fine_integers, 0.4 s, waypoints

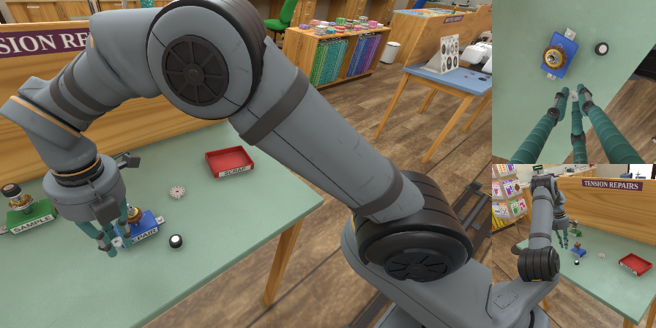R 554 320 939, 0 0 -100, -33 -94 0, 22. Base. Camera 200 292 1400, 58 -49 -65, -59 -80 7
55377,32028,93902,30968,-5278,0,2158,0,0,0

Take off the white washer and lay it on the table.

53094,33657,88308,31017,-5291,-32,1588,0,1,0
